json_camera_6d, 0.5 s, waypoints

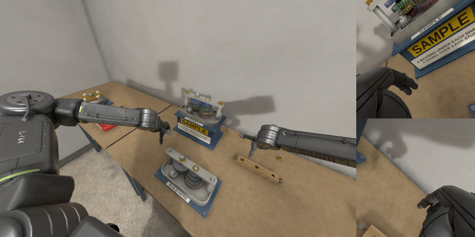R 360 150 574, 1 79 62, 61 -49 62, 58, tips 12 -9 104, 13 87 104, 5 36 63, -9 34 56, -18 33 50. L -69 90 607, 0 79 62, -30 59 -75, 75, tips 13 4 104, 20 -83 105, 5 -83 105, -8 -34 55, -17 -33 50. Base. Camera 576, 0 -79 -62
{"right": {"position": [0.360, 0.150, 0.574], "rotation": [-0.791, -0.373, 0.485, 0.612, -0.489, 0.621], "gripper": 0.058, "thumb": [0.012, -0.009, 0.104], "index": [0.013, 0.087, 0.104], "middle": [0.005, 0.036, 0.063], "ring": [-0.009, 0.034, 0.056], "little": [-0.018, 0.033, 0.050]}, "left": {"position": [-0.069, 0.090, 0.607], "rotation": [0.953, 0.185, -0.240, -0.303, 0.588, -0.750], "gripper": 0.075, "thumb": [0.013, 0.004, 0.104], "index": [0.020, -0.083, 0.105], "middle": [0.005, -0.083, 0.105], "ring": [-0.008, -0.034, 0.055], "little": [-0.017, -0.033, 0.050]}, "base": [0.000, 0.000, 0.000]}

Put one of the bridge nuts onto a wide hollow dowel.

{"right": {"position": [0.482, 0.156, 0.586], "rotation": [-0.798, -0.373, 0.474, 0.603, -0.493, 0.628], "gripper": 0.025, "thumb": [0.013, 0.014, 0.105], "index": [0.013, 0.063, 0.105], "middle": [0.005, 0.036, 0.063], "ring": [-0.009, 0.034, 0.055], "little": [-0.018, 0.032, 0.050]}, "left": {"position": [-0.068, 0.090, 0.607], "rotation": [0.956, 0.178, -0.232, -0.293, 0.590, -0.753], "gripper": 0.075, "thumb": [0.012, 0.004, 0.105], "index": [0.020, -0.083, 0.105], "middle": [0.005, -0.083, 0.105], "ring": [-0.008, -0.034, 0.055], "little": [-0.018, -0.033, 0.049]}, "base": [0.000, 0.000, 0.000]}
